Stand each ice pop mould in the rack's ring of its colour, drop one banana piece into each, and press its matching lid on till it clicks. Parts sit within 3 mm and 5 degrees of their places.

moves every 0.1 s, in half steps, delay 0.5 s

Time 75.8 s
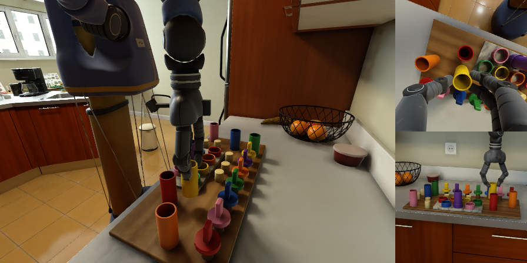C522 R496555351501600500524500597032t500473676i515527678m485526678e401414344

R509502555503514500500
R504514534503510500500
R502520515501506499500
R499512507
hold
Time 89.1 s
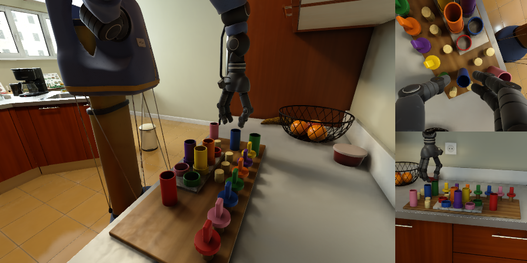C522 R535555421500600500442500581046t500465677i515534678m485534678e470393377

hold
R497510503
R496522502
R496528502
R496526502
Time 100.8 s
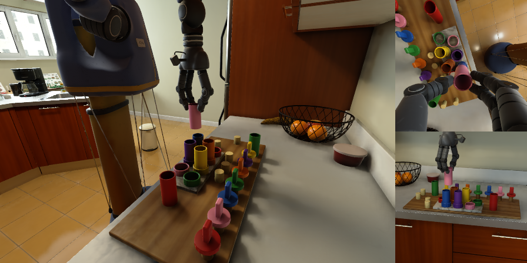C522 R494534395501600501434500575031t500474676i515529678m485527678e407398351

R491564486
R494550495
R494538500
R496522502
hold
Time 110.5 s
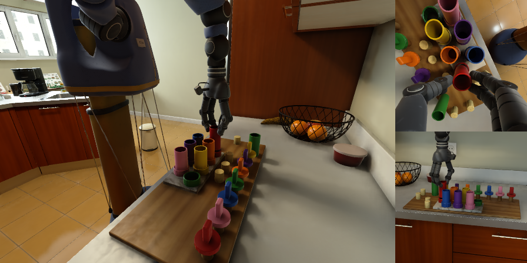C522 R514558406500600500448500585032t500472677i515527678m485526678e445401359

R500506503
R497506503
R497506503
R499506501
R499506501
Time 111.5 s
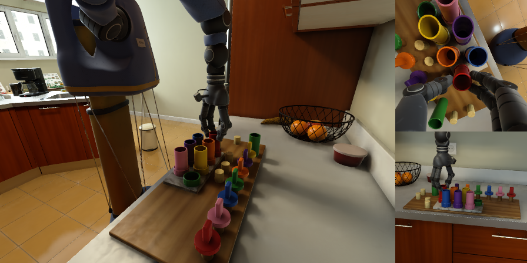C522 R514563406500600500448500585032t500472677i515527678m485526678e448404358

R499502501t500499500i500499500m500499500
Rt500499500i500502500m500502500
Rt500498500i500503500m500503500
Rt500497500i500504500m500504500
R499492504t500494500i500506500m500507500
R502472504500498500500i500504500m500505500
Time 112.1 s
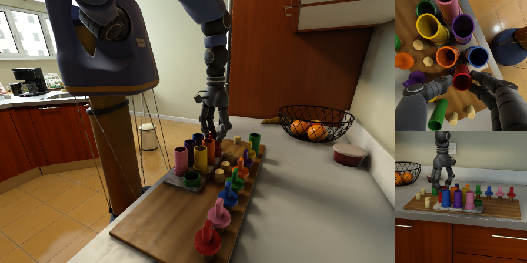C522 R514564406500600500448500585033t500471677i515528678m485526678e448405358

R509454505500494500500
R534452507500488500500
R567462510500482500500
R591478514499478501500
R602490516499476501500
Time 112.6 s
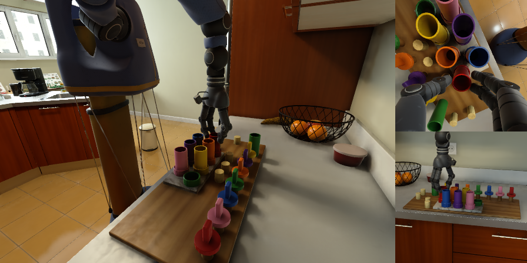C522 R514563406500600500448500585044t500466677i515533678m485532678e447403359

R598496515499478499500e572504540
R590496512500480497500
R573498510500482497500
R558502510500484497500
R537514507500488497500
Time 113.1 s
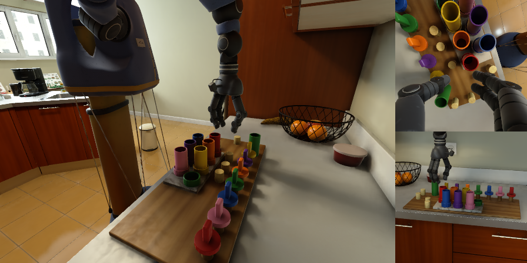C522 R530554408499600500435500576047t500464677i515534678m485534678e461397369

R519522504
R504514501500498500500
R499502501
hold
R496496504500500497500
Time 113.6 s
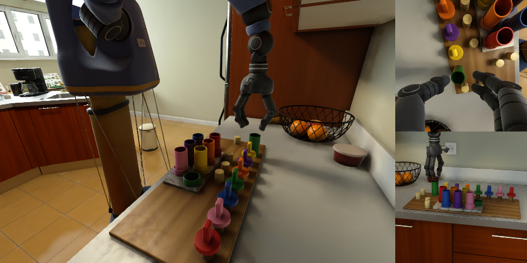C522 R552556410500600500422500563047t500464677i515534678m485534678e475398377

R497496503
hold
R499500501
R499510501
R497522500
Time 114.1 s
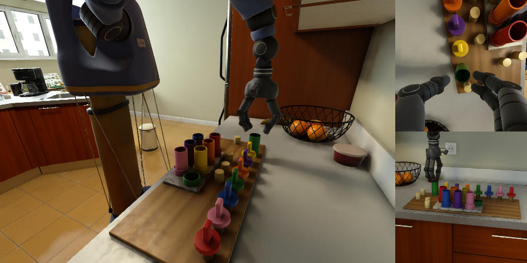C522 R553558411500600500422500562047t500464677i515534678m485534678e476399378

R496528502
R496526502500498500500
R497518503
R497510503
hold
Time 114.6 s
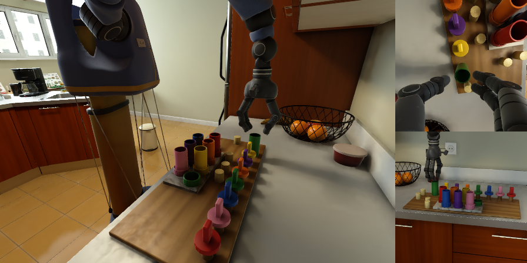C522 R553560410500600500422500562047t500464677i515534678m485534678e477401377

hold
hold
R499500501t500506500i500494500m500495500
R500502503
Rt500506500i500494500m500495500
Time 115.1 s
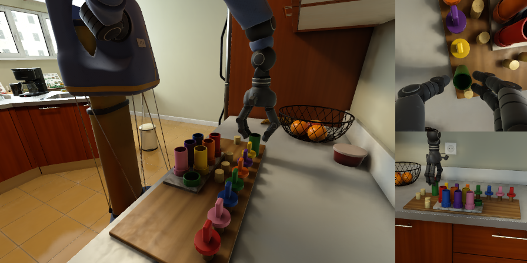C522 R553566410500600500421500562047t500464677i515534678m485534678e479404378

R497498503t500506500i500494500m500495500
Rt500506500i500494500m500495500
Rt500500499i500499500m500495500
Rt500504498i500496498m500498499
R499494504t500508497i500494497m500496498
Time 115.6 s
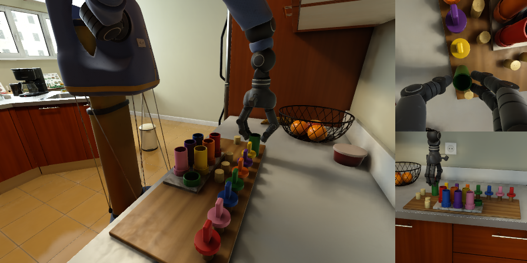C522 R553567410500600500421500562037t500470677i515529678m485529678e480404378

R497474503500498500500t500510497i500493498m500496498
R496448502500492500500t500509498
R490426496500482500500m500495499
R480416489499474501500
R464414477499470501500i500492498e440460480
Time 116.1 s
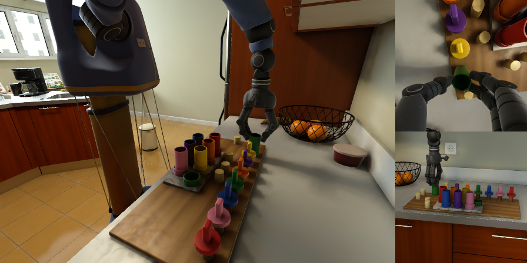C522 R553567410500600500421500562033t500472676i515527678m485526678e479404378

R448422462500468500500t500509497m500493498e415486451
R433440449500466500500e407498444
R423458442499466501500e411494455
R419474441500466503500
R417484439499466504500
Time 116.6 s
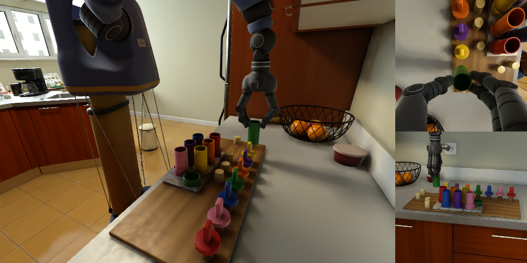C522 R549549407500600500411500546032t500473677i515527678m485527678e468392376

R416492438497466503500
R413496438499466501500
R413500435499466501500
R414500437499466501500
R416502438499468501500
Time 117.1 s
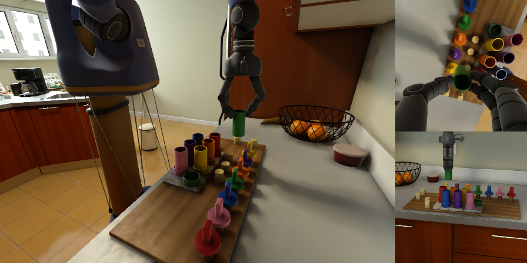C522 R529539391501600501401501516031t500473676i515527678m485526678e441390363

R417508439497468503500
R432528450497468503500
R449548464499470501500
R471558481499476501500
R488558495499480501500
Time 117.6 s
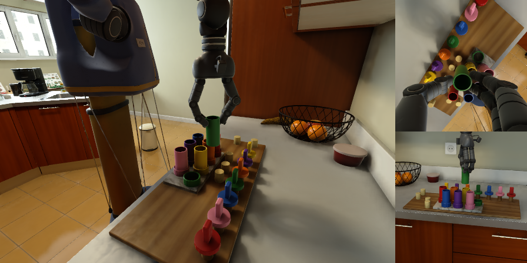C522 R504539372501600501402502481031t500473676i515527678m485526678e414394354

R499548501499486501500
R499534501497490500500
R497514503
Rt500507498m500495498
Rt500505499i500493498m500496499
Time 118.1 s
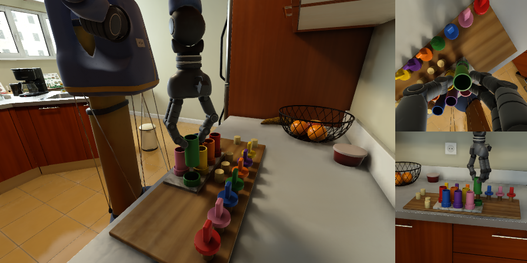C522 R495552365500600501409501459031t500473676i515527678m485526678e408401350

hold
hold
Rt500506498i500494498
hold
R500496503
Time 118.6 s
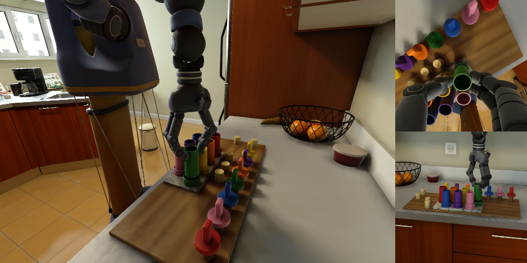C522 R495557365500600500411500455032t500472677i515527678m485526678e410403349

hold
hold
hold
R497498503
R494500503
R493500505
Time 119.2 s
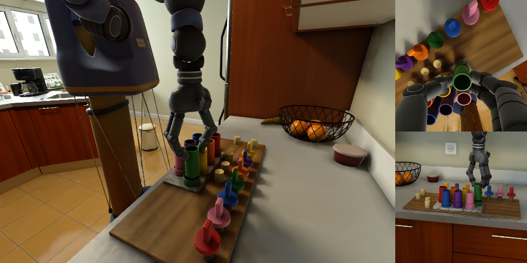C522 R495557365500600500411500455032t500472677i515527678m485526678e410403349

R496500504
R497502503
R497504503
R497506503
R499508501
R499508501
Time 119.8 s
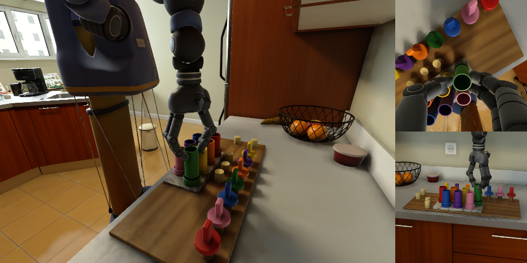C522 R495558365500600500411500455032t500472677i515527678m485526678e410403349

R497506503
R497506503
R497506503
R499506501
R499506501
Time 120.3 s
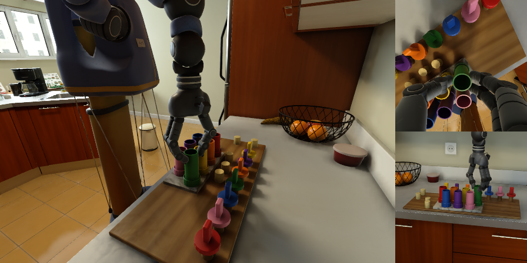C522 R495561365500600500411500455032t500472677i515527678m485526678e411405348

R499506504
hold
hold
hold
hold
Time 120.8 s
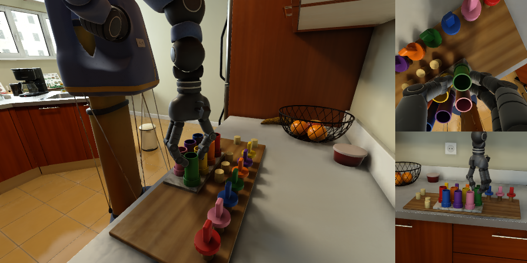C522 R495563365500600500411500455032t500472677i515527678m485526678e412406348

hold
R496496502
hold
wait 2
R499498504t500503499i500497499m500498499
R500500503t500500501i500499500m500499500
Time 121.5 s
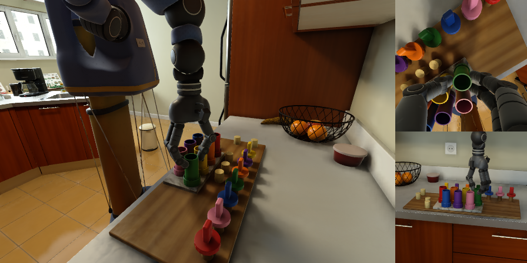C522 R494563365500600500411500455032t500472677i515527678m485526678e412407348

R499500501t500499500i500501500m500502500
Rt500498500i500503500m500503500
R497496503t500496499i500504500m500504500
R499492504t500494500i500506500m500506500
R499472504t500495500i500504500
R502452507
R516440521
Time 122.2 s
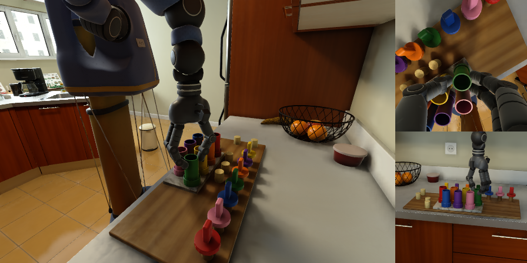C522 R494564365500600500411500455035t500471677i515528678m485528678e412407348

R534440537
R553462555
R566488567501498501500
R572506572
R574512574
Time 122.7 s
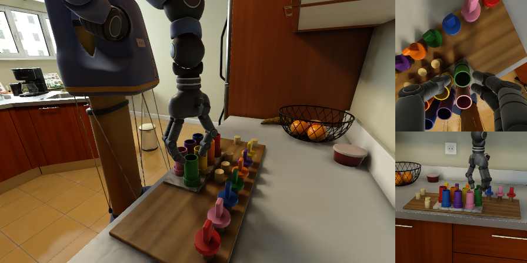C522 R496556367501600500411501455047t500465677i515534678m485534678e411402350

R572514575
R572514575500498497500
R572514575
R572514575
R572514575
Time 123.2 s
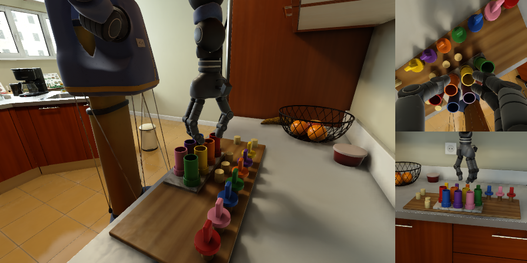C522 R513553384499600500411499454047t500464677i515534678m485534678e434397357

R574514574
R572514575501498499500
R574514574e579528541
R569514570e563548520
R560516564e554550518
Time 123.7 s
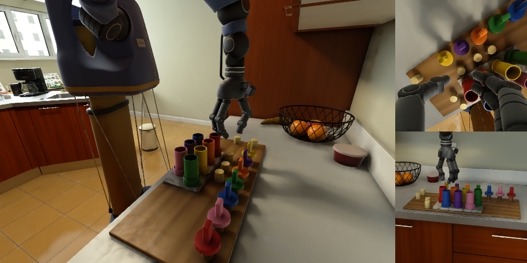C522 R532557402499600499411499454047t500464677i515534678m485534678e462396370

R546522551
R537528540500498497500
R521532525
R508530512
R500516503
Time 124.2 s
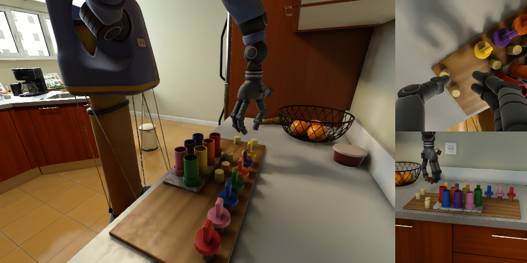C522 R551562421499600500412499453047t500464677i515534678m485534678e482404381

hold
hold
R497496503
R499498504t500504500i500496500m500497500
R499506504t500505500i500495500m500495500
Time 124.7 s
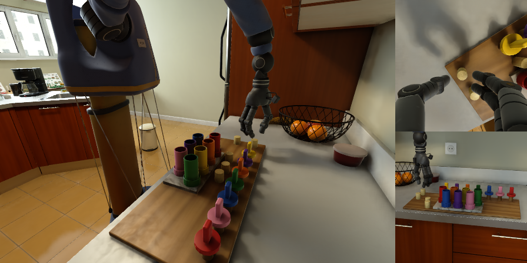C522 R558571428500600500412499452047t500464677i515534678m485534678e491409385

R497514503t500505500i500495500
R497518503t500505500i500496500m500495500
R497520503t500502500i500498500m500499500
R497518503t500505498i500496499m500497499
R497514503t500501500i500499500m500498500
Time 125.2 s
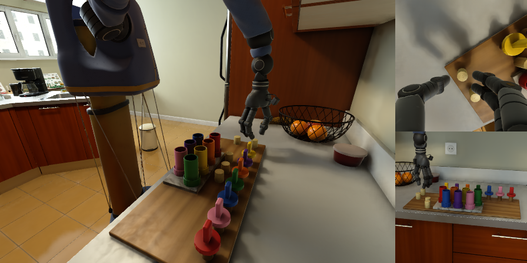C522 R559571428500600500412500452043t500466677i515532678m485533678e491409385

R499510501
R499506501
hold
hold
hold
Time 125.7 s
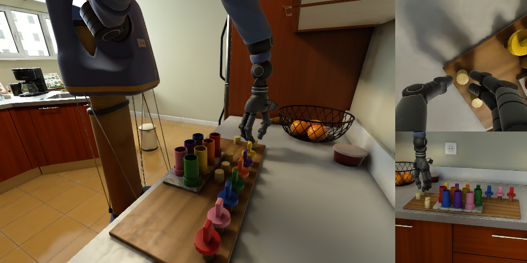C522 R558577428500600500412500452031t500473676i515526678m485527677e493413386

R497500503t500505500i500495500m500496500
R497502503
Rt500505500i500495500m500496500
R499498501t500505500i500495500m500496500
Rt500505500i500495500m500496500
Rt500500499i500500499m500496501
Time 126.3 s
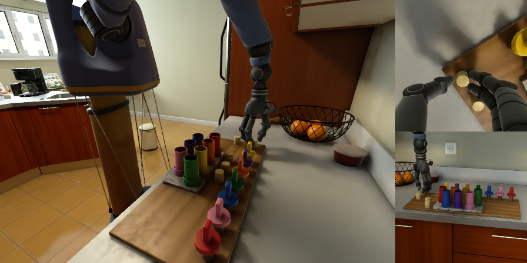C522 R558578428500600500412500452031t500473677i515526678m485526678e493414386

Rt500502499i500498499m500501500
R497494503t500505498i500496498m500499499
R496474502t500506499i500495499m500498499e490496490
R490452499
R474436492500498500500t500504499
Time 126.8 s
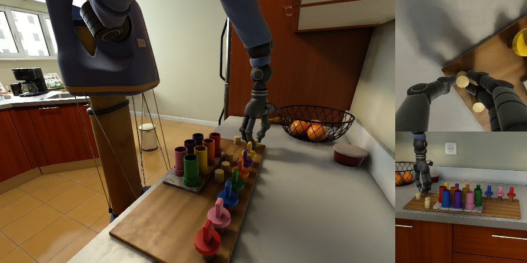C522 R558579428500600500412500452020t500479677i515521679m485520678e494414386

R453432486
R431438477500498500500
R417450469i500495499m500497499
R410456468t500505498e419482447
R407460468500498503500i500494498
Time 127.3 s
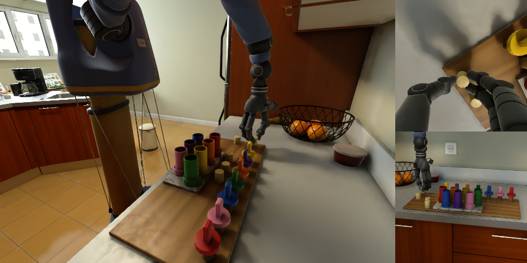C522 R556571427500600500412500452018t500480677i515521678m485520678e488409383

R407460468
R408460470499498501500
R408458470499498501500
R408460470
R412466468500498503500e398508457
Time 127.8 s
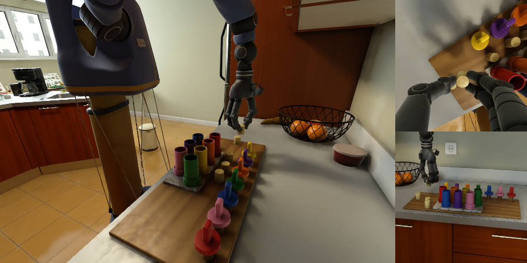C522 R534557419501600500413501450018t500480677i515521679m485520678e466400370

R420476472e408518461
R435498478e435524470
R453520483497498503500e464526477
R474530492
R490528499
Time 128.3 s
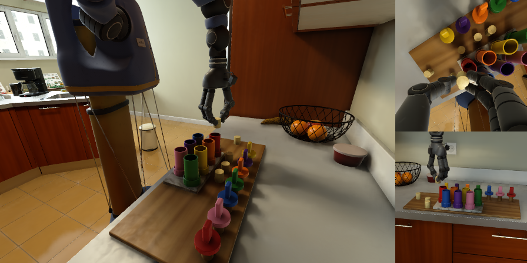C522 R510547410502600501414502449018t500480677i515521678m485520678e437397357

R496516502
hold
R497496503
hold
hold
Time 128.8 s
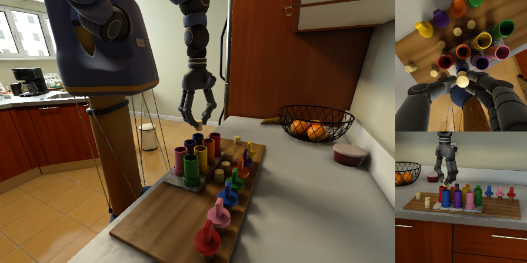C522 R499551406500600500415501448018t500480677i515521678m485520678e429403353

R500504503
R499512504
R497512503
R499508501
R497504503
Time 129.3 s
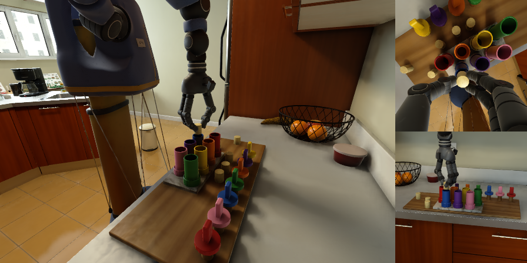C522 R499553406500600500415500448018t500480677i515521678m485520678e429403353

R497500503
hold
hold
R497500503t500502499i500497499m500498499
R497502503t500501500i500499500m500499500
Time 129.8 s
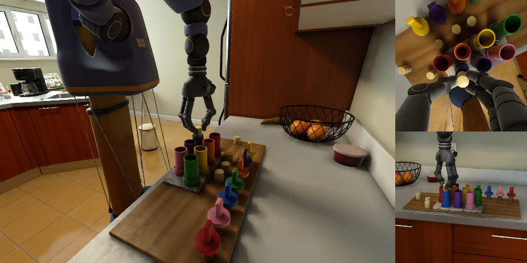C522 R499556406500600500415500448018t500480677i515521678m485520678e431404352

Rt500499500i500502500m500502500
Rt500497500i500503500m500504500
R500496503t500496500i500504500m500505500
R500494506t500494500i500505500m500506500
R503480514i500503500m500503500
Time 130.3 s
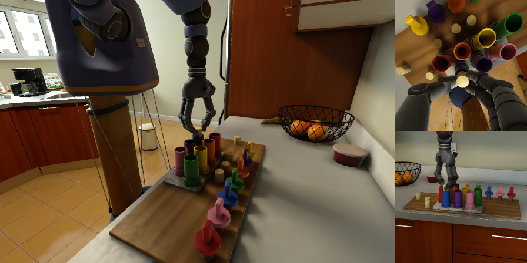C522 R499557406500600500415500448019t500479677i515521679m485520678e431405352

R507470528m500502500
R515484555
R523508578
R527530585
R523542576
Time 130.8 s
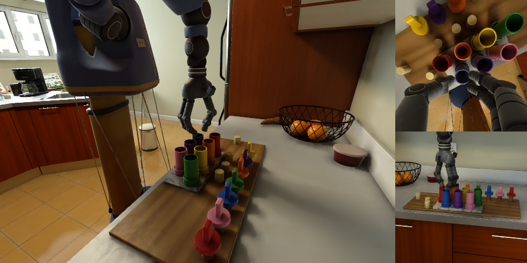C522 R499555407500600500415500448031t500473677i515527679m485526678e432404353

R513552553
R505554532
R499546513e525544493
R497534506
R499518504
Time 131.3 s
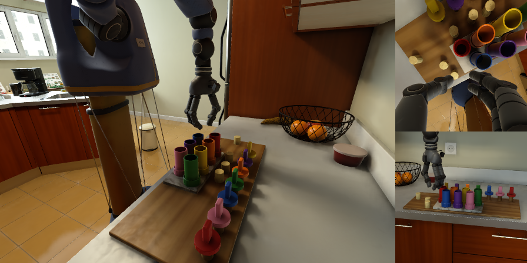C522 R506561426499600499415499448032t500472677i515527679m485527678e455400364

hold
hold
hold
R497510500
R496522499
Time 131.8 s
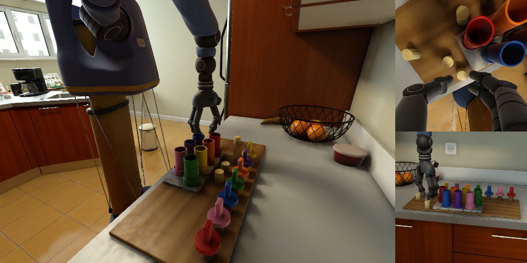C522 R506571429500600500415500448032t500472677i515527679m485527678e464408365

R497526500
R497524503
R499518504
R497510503
R497502503
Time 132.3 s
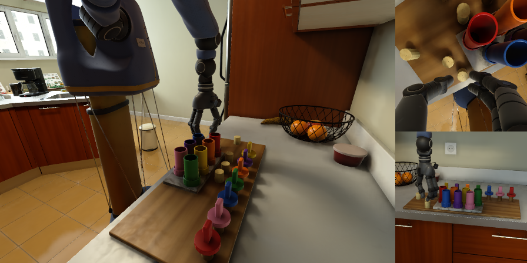C522 R506573429500600500415500448032t500472677i515527679m485527678e465409365

hold
hold
R499500501t500506500i500494500m500495500
R499502501
R497502503t500506500i500494500m500495500
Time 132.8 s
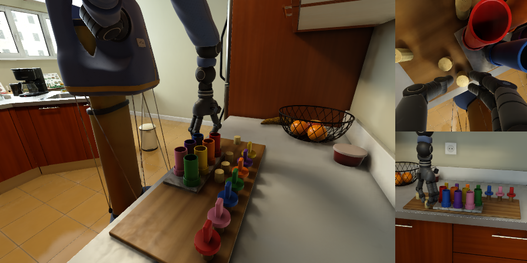C522 R506578429500600500415500448032t500472677i515527679m485527678e468412365

Rt500506500i500494500m500495500
Rt500500499i500499499m500495500
Rt500500499m500495500
Rt500505499i500496499m500499500
R500494503t500508498i500494499m500499499
R500476503500504500500t500507498i500495499m500500499
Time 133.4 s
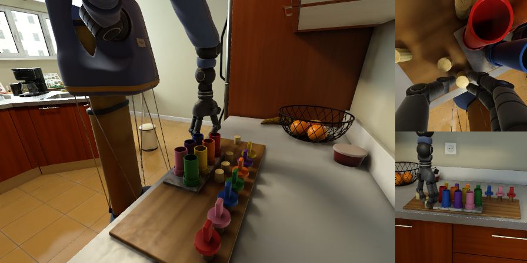C522 R506579429500600500415500448020t500478677i515521679m485521678e468413365

R497454500500510500500m500498499
R494434495500516500500t500504499m500497499
R492424488500522500500
R488418472500528500500t500505499i500494499
R480420457500530500500t500506498i500494498m500497499e401474466
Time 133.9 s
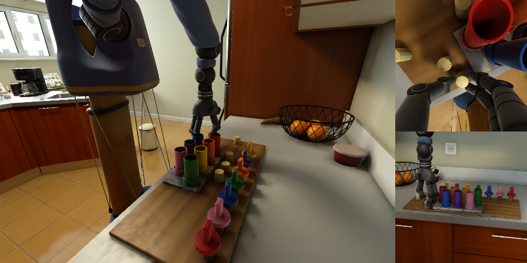C522 R506578429500600500415500448019t500479677i515521679m485520678e467412365

R475430439500532500500m500496499e389492458
R472442427499532501500e388504456
R469454422499532501500e390514460
R469464419499532501500e392526463
R470476420497530503500e405534467
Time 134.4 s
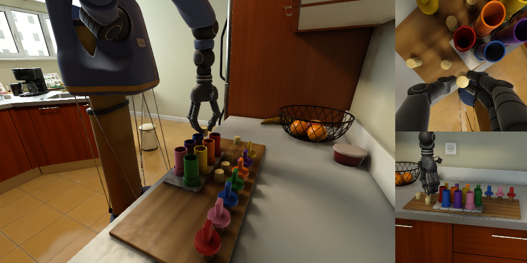C522 R504557422501600501405501468018t500479677i515521679m485520678e448402359

R470488429497526503500
R477508446497522503500
R483524462497518503500
R491532481497514500500
R495528493497508500500
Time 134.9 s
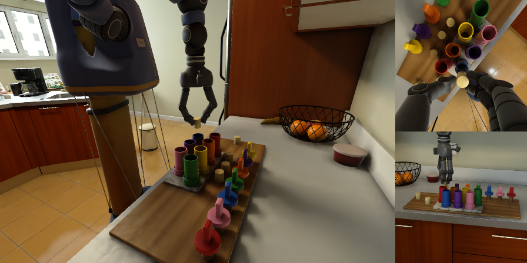C522 R496546401501600501400501497018t500479677i515520679m485519678e417407348

R497516500
hold
hold
hold
R497504500
